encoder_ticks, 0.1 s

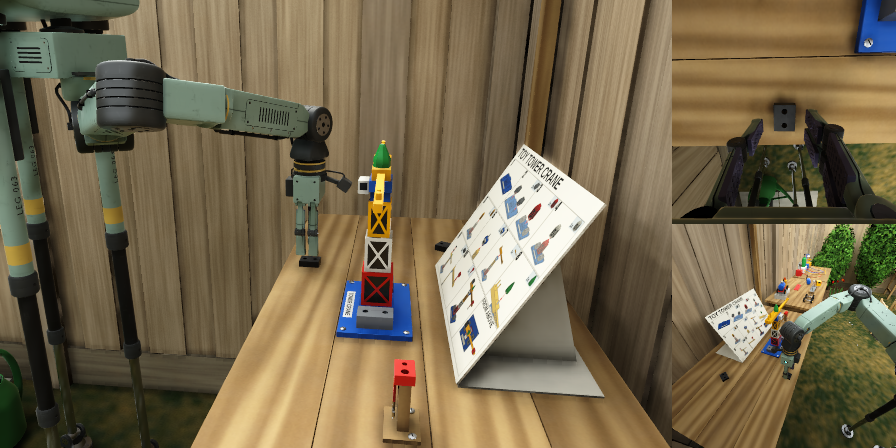R joints 48 104 -96 119 -81 78 60, 642 81 791, 0 0 -100, 17 -99 0, 53. Torso joints 604. Base. Camera 998 -902 1173, -28 91 -31, 96 29 1
2598,3226,959,3407,1128,2939,2728,53,604,0,0,2048

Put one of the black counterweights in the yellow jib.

2597,3224,955,3408,1124,2937,2732,53,604,0,0,2048
